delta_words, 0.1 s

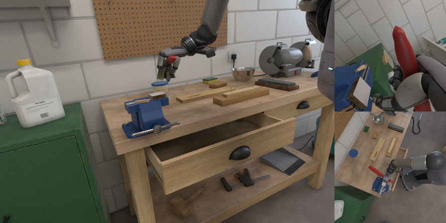R -26 100 628, -45 89 1, -86 -43 -29, 0, tips 13 16 104, 16 27 64, 4 27 63, -6 18 63. Camera 1176, -3 34 94, 100 10 0

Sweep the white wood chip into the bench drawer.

R left 35 up 12 near 57 tipnear 1 cw 4t500500500i500500500m500501497r500499497
